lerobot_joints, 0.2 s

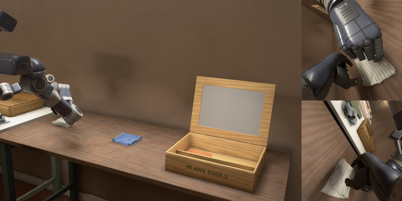R joints 9 47 -57 77 50 -62 -51, 541 76 901, 40 -1 -92, -1 100 -1, 27, tips 15 18 124, 15 76 125, 7 43 74, -10 40 66, -21 39 59. L joints 21 61 -54 51 78 -73 -79, 628 93 906, 23 -1 -97, 0 100 -1, 27, tips 15 -18 125, 15 -76 125, 6 -44 74, -10 -40 66, -21 -39 60. Torso joints 605. Base. Camera -992 -1399 1538, 86 44 -25, 46 -89 2
{"right_j1.pos": 9.0, "right_j2.pos": 47.4, "right_j3.pos": -57.2, "right_j4.pos": 76.9, "right_j5.pos": 49.9, "right_j6.pos": -62.4, "right_j7.pos": -51.3, "right_grip.pos": 28, "right_thumb_x.pos": 15.0, "right_thumb_y.pos": 17.8, "right_thumb_z.pos": 124.2, "right_index_x.pos": 14.9, "right_index_y.pos": 76.2, "right_index_z.pos": 125.2, "right_middle_x.pos": 6.5, "right_middle_y.pos": 43.2, "right_middle_z.pos": 74.3, "right_ring_x.pos": -10.0, "right_ring_y.pos": 40.4, "right_ring_z.pos": 66.4, "right_little_x.pos": -21.3, "right_little_y.pos": 39.4, "right_little_z.pos": 59.1, "left_j1.pos": 20.7, "left_j2.pos": 60.9, "left_j3.pos": -53.8, "left_j4.pos": 51.3, "left_j5.pos": 77.8, "left_j6.pos": -72.9, "left_j7.pos": -79.4, "left_grip.pos": 28, "left_thumb_x.pos": 14.7, "left_thumb_y.pos": -17.7, "left_thumb_z.pos": 124.6, "left_index_x.pos": 15.2, "left_index_y.pos": -76.1, "left_index_z.pos": 125.4, "left_middle_x.pos": 6.4, "left_middle_y.pos": -43.7, "left_middle_z.pos": 74.3, "left_ring_x.pos": -10.1, "left_ring_y.pos": -40.1, "left_ring_z.pos": 66.2, "left_little_x.pos": -21.1, "left_little_y.pos": -38.5, "left_little_z.pos": 59.6, "t1.pos": 604.6, "forward.pos": 0.0, "left.pos": 0.0, "turn_left.pos": 0.0}

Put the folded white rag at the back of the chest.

{"right_j1.pos": 5.8, "right_j2.pos": 47.4, "right_j3.pos": -57.1, "right_j4.pos": 73.7, "right_j5.pos": 49.0, "right_j6.pos": -59.3, "right_j7.pos": -50.9, "right_grip.pos": 28, "right_thumb_x.pos": 15.1, "right_thumb_y.pos": 17.6, "right_thumb_z.pos": 124.2, "right_index_x.pos": 15.0, "right_index_y.pos": 76.3, "right_index_z.pos": 125.2, "right_middle_x.pos": 6.5, "right_middle_y.pos": 43.3, "right_middle_z.pos": 74.5, "right_ring_x.pos": -10.0, "right_ring_y.pos": 40.2, "right_ring_z.pos": 65.9, "right_little_x.pos": -21.0, "right_little_y.pos": 39.5, "right_little_z.pos": 59.2, "left_j1.pos": 20.3, "left_j2.pos": 60.4, "left_j3.pos": -53.6, "left_j4.pos": 48.7, "left_j5.pos": 77.8, "left_j6.pos": -72.5, "left_j7.pos": -81.8, "left_grip.pos": 29, "left_thumb_x.pos": 14.7, "left_thumb_y.pos": -18.0, "left_thumb_z.pos": 124.5, "left_index_x.pos": 15.2, "left_index_y.pos": -75.5, "left_index_z.pos": 125.7, "left_middle_x.pos": 6.3, "left_middle_y.pos": -43.9, "left_middle_z.pos": 74.0, "left_ring_x.pos": -10.2, "left_ring_y.pos": -40.1, "left_ring_z.pos": 66.3, "left_little_x.pos": -20.7, "left_little_y.pos": -38.6, "left_little_z.pos": 59.7, "t1.pos": 604.6, "forward.pos": 0.0, "left.pos": 0.1, "turn_left.pos": 0.0}
